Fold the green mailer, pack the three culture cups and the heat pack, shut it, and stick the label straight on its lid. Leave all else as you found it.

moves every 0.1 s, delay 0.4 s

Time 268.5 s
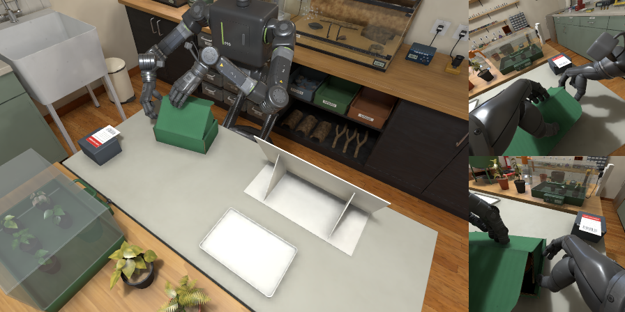C548 R423689486549584476449505414041t516519624i523574625m506575625r490540566l478539559e400679590 L447669486468594513564511576058t515490624i521417625m504417625r488416621l473414609e544666477

L498512491493500503500t501496500i500502500m500501500
L497511489t501490499i500505500m501503500
Rt496502500 L496511486502500499500t501484498i500508499m501504499
L495511483506500498500t500490499i500504499m500502499r500506500l500506500
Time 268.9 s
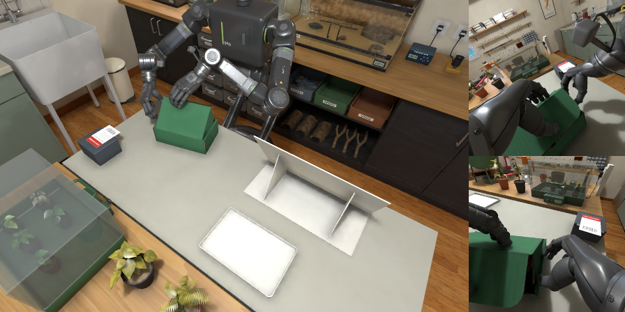C548 R423689486548584476449505414040t514520624i523574625m506575625r490540566l478539559e400679590 L446673485461592496560528574059t514491625i521417625m504417625r488416621l473414609e547668477

R503510499 L495511482509500496500t499496500i500501500
Rt497501500 L495511482510500496500t499498500m500499500
L496510487507500497500t499500500i500499501m500498501
Rt497500500 L498510491t498501500
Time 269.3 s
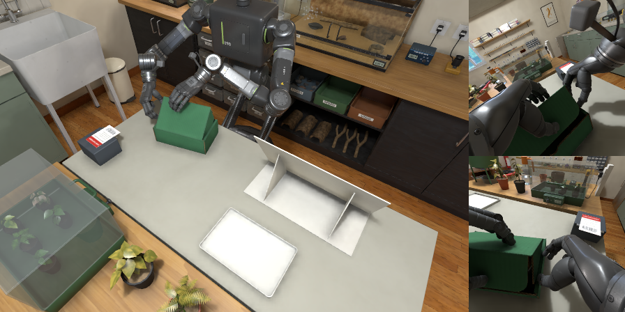C548 R423689486548584476449505414039t513521624i523574625m506575625r490540566l478539559e400679590 L445676482460592494560531574052t516487624i521420625m504420625r488416621l473414609e548670478

Rt497500500 L500509497499500500500i500499500
L502509501496500501500t498499500
Rt497500500 L503509504495500502500t498499500m500499500
L504509504495500502500
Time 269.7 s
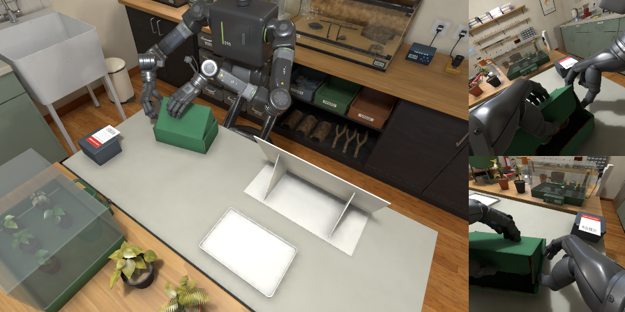C548 R423689486548584476449505414039t514520624i523574625m506575625r490540566l478539559e400679590 L443679478464593503562521576054t516489624i521420625m504419625r488422621l473420609e548669478

Rt498499500 L504508505495500502500r500499500
L504508506495501502500t497496500m500502500
L504508507497501501500t497492500i500505500m500503500e505504501
L504507507498501501500
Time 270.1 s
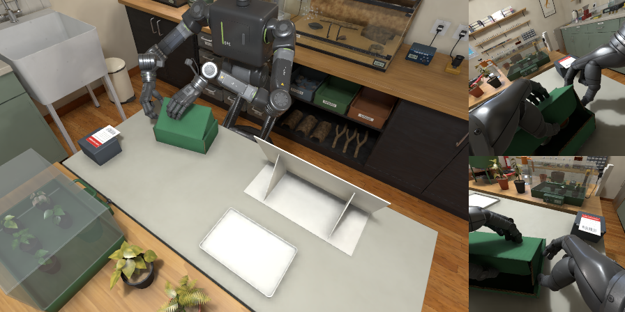C548 R423689486548584476449505414040t514520624i523574625m506575625r490540566l478539559e400679590 L443682479462592498561526575060t516492624i521417625m504417625r488421621l473420609e549672479

L504506508m501506499
L504507509500501500500r500502500
L503506507
hold
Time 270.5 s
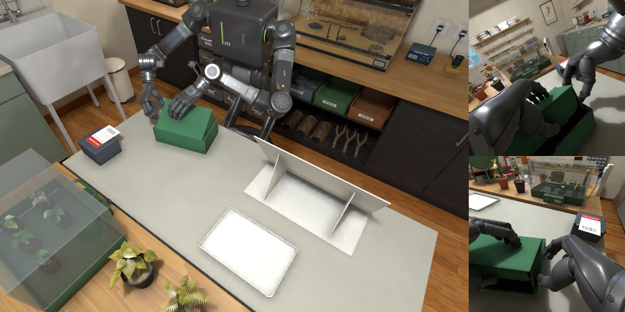C548 R423689486548584476449505414041t515519624i523574625m506575625r490540566l478539559e400679590 L444684480459591493560533573062t516491625i521416625m504414626r487418621l473420609e551674480

Li500503500m500505500
hold
hold
L501502501501500499500m500506499
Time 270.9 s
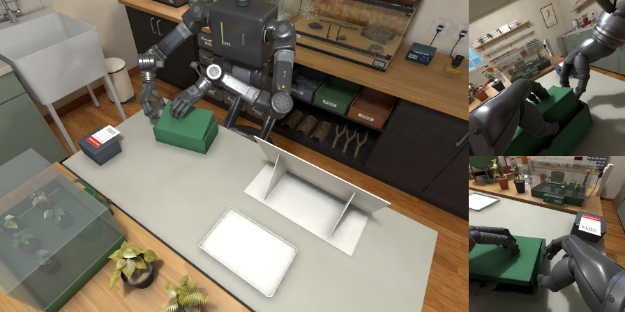C548 R423689486548584476449505414041t515519624i523574625m506575625r490540566l478539559e400679590 L445685483458591491560535572059t515490625i521417625m504414625r487417622l473420609e552675480

Rt498500500 Lm500507499
L502502501501501498500t500497500i500502500m500504500r500502500
L503501501502502495500t500499500i500501500m500501500r500501500
Rt498500501 L504501501503502492500t500501500i500499500m500499500r500499500l500499500
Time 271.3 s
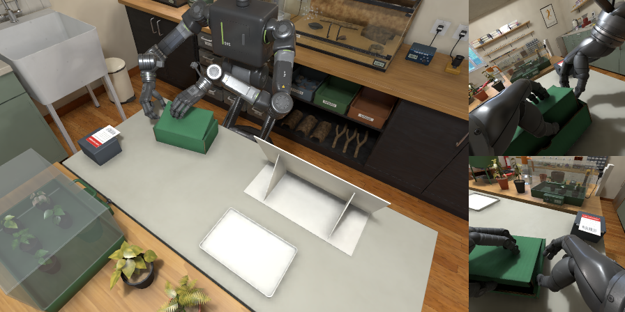C548 R423689486548584476449505414040t515519624i523574625m506575625r490540566l478539559e400679590 L445685483459591491560535572059t515490625i521417625m504413626r487417622l473420609e552675480

L505500501503502491500t499501500i500499500m500499500r500498500l500498500
L506501501502502492500t498501500
L506501502502502494500t498501500i500501500m500499500r500498500l500497500
L506503503503501496500t499506500i500496500m500496500r500493500l500492500
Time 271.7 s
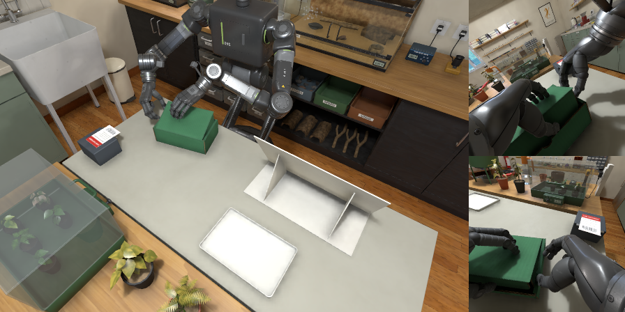C548 R423689486548584476449505414040t515519624i523574625m506575625r490540566l478539559e400679590 L446685483463593492563531571064t516492625i521415625m504411626r487416622l473420609e551673480

L506507505i499496500r500493500l500489498
L506510506502500498500i499497500m500498499r500493500
R505508499 L506511505t501502500r500497500l500496498
R504506500500500501500t499500500 L505511503r501500500
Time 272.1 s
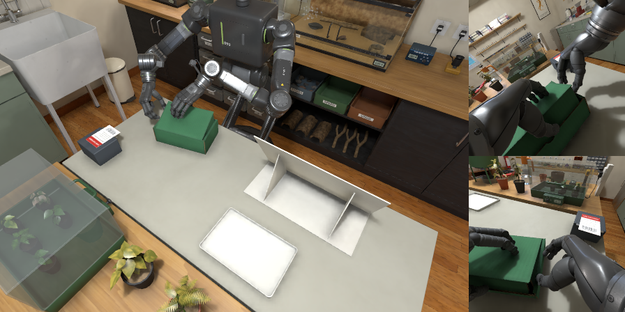C548 R423689486548584476449505414040t515519625i523574625m506575625r490540566l478539559e400679590 L447685484469595494566526570069t515493625i522411625m504407626r487413622l473417609e550671478

R502500500499498501500 L504512502502499499500i499502501m499504501
R499493501499497501500t499501500i500499500m500499500 L503512502502498499500i499503501m499505501r500502500
R495486501499496501500 L502512502i500502500m499506501
R490481502499497502500t500502500i500500501 L502510502m499506501r499502500
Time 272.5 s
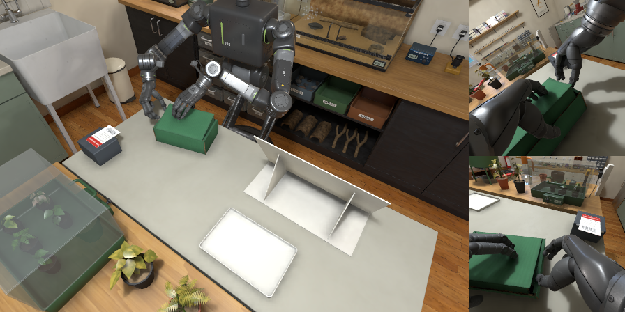C548 R423689486548584477449505414040t515519625i523574625m506575625r490540566l478539559e400679590 L449688486471595495567524570081t515499625i521405625m505401624r487405622l474410609e551673479

R488485503498499503500t501506499i500498500m500498500r500500499l501500499 L502508501m499507501
R486490503496502508500t501501500i501500500m500501500r499500500l501500500 L502506501m500506500r500502500
R483494501493506515500t501505499i500497499m500498499r500500499 Lm500506500
R481494500490509521500t500499500i500499500m500499500r500500501 L502502501t500499499i500501500l499497499
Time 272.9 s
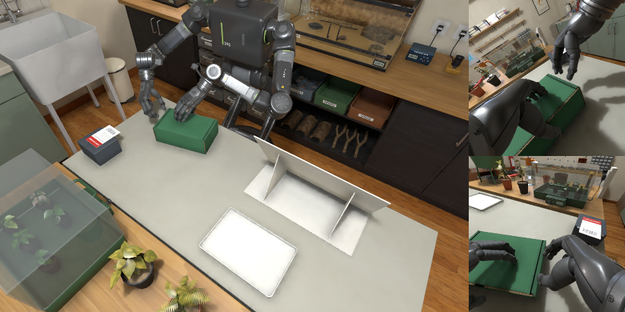C548 R421686486549585478453504412038t514520625i523574625m506574625r490540566l478539559e398677589 L449692486471595495566524572078t515499625i521408625m504402625r488406621l474410609e551675480

R480495499487511524500t500502500r501500500 L502496501
R480496499486511525500t500499501m500501501r500500501 L502489500t500498500i500502500r500503500l499498500e496491495
R480497498486511526500t500501500i500499500m500499500 L502483499m500505500
R481497497486511526500t500507498i500496499m500496499r500500498l500500499 L502480498t500494500i500503500m500500501r500502500l499501500
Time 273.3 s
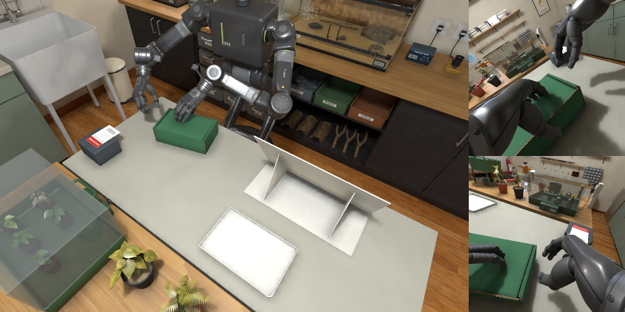C548 R413683486531590469448489415032t515525624i524572625m506572624r490540566l479539559e397676593 L449692486470595494565525572078t515498625i521408625m504402625r488406621l474409609e552675481

R481498496487511526500t499500500i500498500m500497500r500500499l500499500 L502482498t500499500i500501500m500501500
R480499495487511526500t500504500i500498500m500499500l500500499 L502483498500501500500t500499500i500501500r500503500l500502501
R479500493487511526500t500497501i500501501r500500501l500500501e516519502 L505486496499502499500t500492500i500506500m500505499l500502501
R479501492487510524500t501500500i500499500m500499500e516518499 L509489492499506498500t500496500i500504500m500503500r500504500l500504501
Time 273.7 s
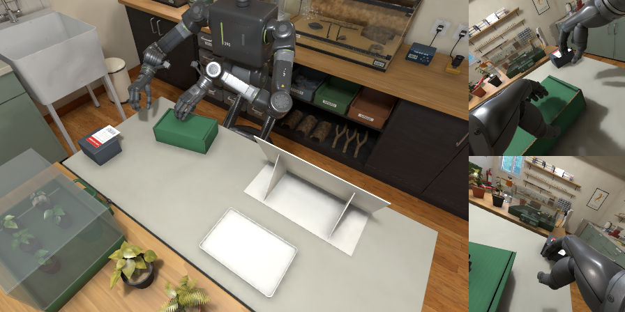C548 R404682485495587450446456428030t515526624i524571625m506571625r490540566l479539559e399680597 L450687486472596496566523572071t515496624i521410625m504408625r488409621l473408608e550672479

R481500490490508518500t501506498i500496499m500495499r500500499l500500499e513513496 L515490487498510497500i500504500m500505500r500504500
R483501489494505512500t500500501i500498500m500498500r499500500l501500500 L521490481498515496500t499498500i500504500m500505500r500505500l500504500
R486503488497503506500t500504500i500498500m500499500l500500499 L526490478497520495500m500505500r500504500l500503500
R489509489t499496501i500501501m500501501r500500501l500500501 L530491474497524494500t500496500i500505500m500505500r500505500l500504500
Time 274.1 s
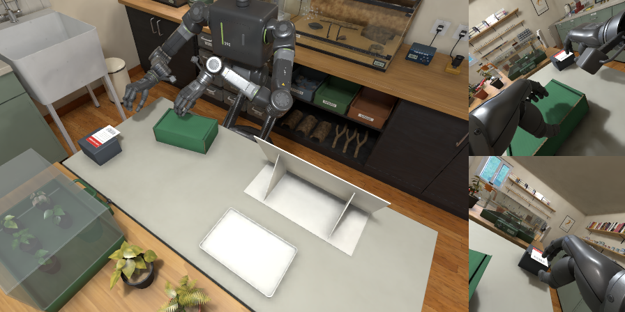C548 R394681482461570440457429445028t515526624i524570625m506570625r490540566l479539560e405687598 L451682485473596496568522570061t516490624i521415625m504411625r488412621l472411609e551669477

R491515489 L534493472496527493500t500497500m500505500l500503500
R491518489 L536494470496528493500t500496500i500504500m500505500r500505500l500504500
R493520489 L537496470496529492500t500501500i501500500m500501500l500503500
R495518491 L532496474496526493500t500492499i500505500m500501500
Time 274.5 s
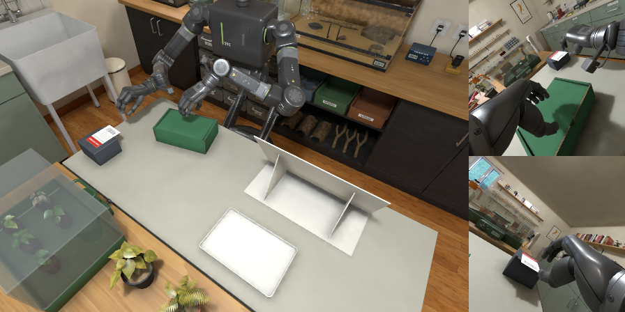C548 R388683477451562439462422451023t515529624i524567625m506567625r490540566l479539559e408689595 L460678476479598499585519550055t515488624i521419625m504417625r488418621l473416609e565662473

R498510496 L518497486498516496500t500499500i500501500l500500499
L506499497499506499500t500495500i500503500m500502500l500501500
Lt500501500i500499500m500502500
Lt500501500
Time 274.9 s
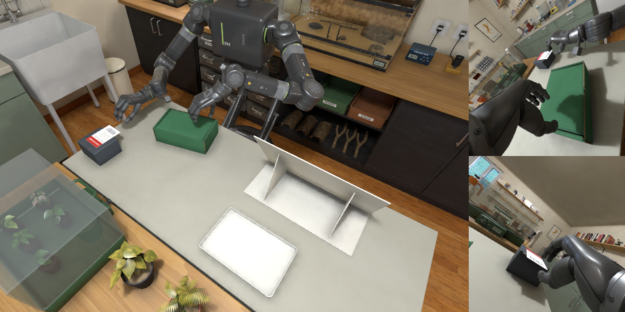C548 R385690473451562439462422451027t515526624i524568626m506568625r490540566l479539560e410691593 L473677466487599499597513518049t515486624i521422625m504421625r488422621l473420609e576655473

L500499501
hold
L500499501
L499499502
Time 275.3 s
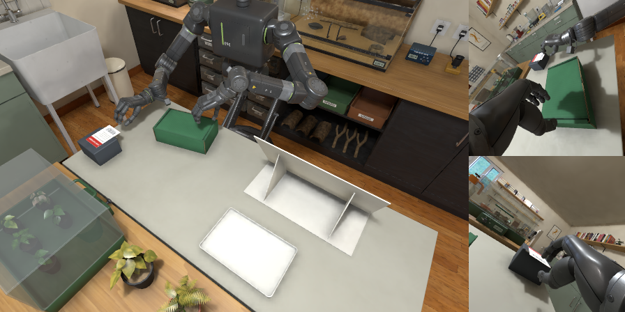C548 R385691472451562439462422451027t515526624i524568626m506568625r490540566l479539560e411692592 L476677463489599499599511509045t515483624i521423625m504423625r488423621l473421609e579653473

hold
L500499502
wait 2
R492500490t500502500i500498500m500498500 Lt500499500i500502500m500501500r500501500l500501500
R485502480t500504499i500497499m500498499 Lt500498500i500501500m499500500r500505500l500505500
